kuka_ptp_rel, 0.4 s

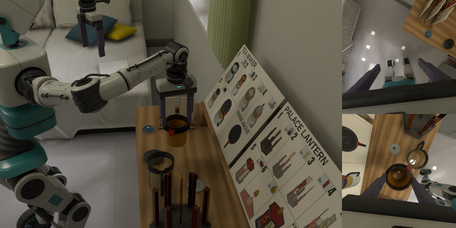R joints -12 108 20 81 106 -99 -68, 385 -569 232, 1 0 -100, -91 42 -1, 83. L joints 133 2 -95 77 -47 97 -105, 370 -48 341, 0 0 -100, 0 -100 0, 128. Torso joints 336. Base. Camera -274 -1300 926, 54 63 -56, 76 -65 0

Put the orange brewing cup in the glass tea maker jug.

R: PTP_REL {A1 22.17, A2 -7.88, A3 -11.57, A4 4.49, A5 -7.28, A6 -9.42, A7 -15.85}
R: GRIP(73.0)
L: PTP_REL {A1 0.12, A2 -0.07, A3 0.08, A4 -0.42, A5 0.09, A6 0.33, A7 -0.19}
SET_torso({t1 -2.4})
